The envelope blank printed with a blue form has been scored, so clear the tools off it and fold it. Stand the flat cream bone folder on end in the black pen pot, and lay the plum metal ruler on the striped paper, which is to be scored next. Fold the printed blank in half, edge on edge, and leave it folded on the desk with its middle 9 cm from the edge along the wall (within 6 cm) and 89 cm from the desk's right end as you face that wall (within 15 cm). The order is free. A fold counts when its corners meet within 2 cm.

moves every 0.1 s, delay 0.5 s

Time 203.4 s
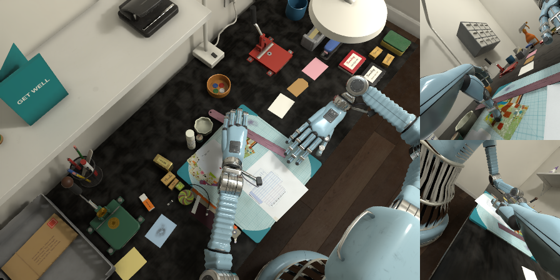C567 R588798374495600495427493432054t557641561i529704587m505718592r480706588l456676577e663755350 L523791384505589546489546412092t516465627i525357627m507357627r489356623l473353606e502777257

R490512489 L499492499
R491513490 L501483498
R494513493 L505481491500502500500
R498512496 L511488479500506500500
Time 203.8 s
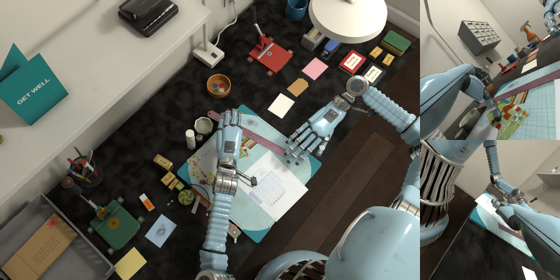C567 R588798373495600495427493432054t557641561i529704587m505718592r480706588l456676577e663755350 L519792384505589546489546412092t516465627i525357627m507357627r489356623l473353606e500775256

R500509498 L517495469500510499500
R500505499 L521498462500513499500
R500501500 L524499458499514500500
L525500456499515500500
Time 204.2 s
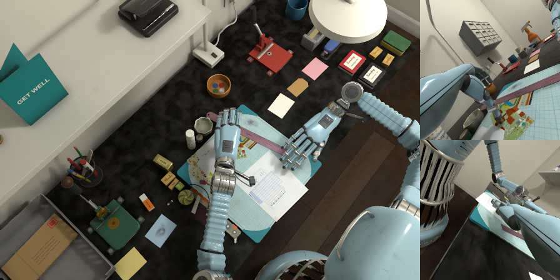C567 R585803370495600495427493432054t557641561i529704587m505718592r480706588l456676577e662759348 L518787383505589546489546412092t516465627i525357627m507357627r489356623l473353606e498773255

L525500456499515499500
L524500457499515499500
L524500459499514499500
L521500462499512499500e487473484
